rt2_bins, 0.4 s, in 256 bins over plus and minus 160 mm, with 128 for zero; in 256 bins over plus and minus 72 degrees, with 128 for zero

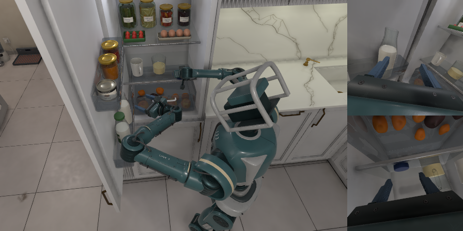R 631 -357 272, 63 -51 -58, 63 77 0, 72. L 560 53 355, 99 6 -14, 8 -99 8, 81. Camera -93 624 1145, 43 -54 -72, -78 -62 0

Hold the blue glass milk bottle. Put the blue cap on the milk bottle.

0 128 128 128 128 128 128 88 118 154 127 135 131 146 67
